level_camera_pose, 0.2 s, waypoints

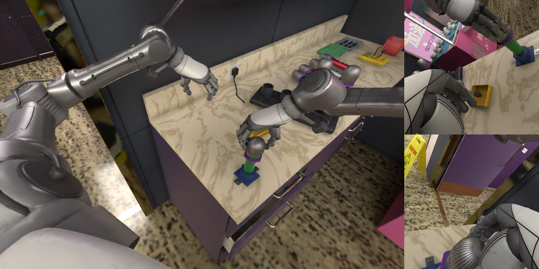R 166 468 389, 0 100 0, -99 0 15, 49, tips 13 18 134, 25 84 136, 6 83 135, -11 77 132. L -11 417 583, 8 95 30, -97 2 22, 60, tips 12 -13 134, 25 -89 135, 6 -89 135, -11 -89 131. Base. Camera 642, 0 73 68, 100 0 0
R541617347500600500401500515049t500500500i500500500m500500500r500500500 L497604396508595530403502522060t500500500i500500500m500500500r500500500 B500500500

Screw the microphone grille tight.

R541617347500600500400500498056t499496500i500505500m500505500r500505500 Li499500500
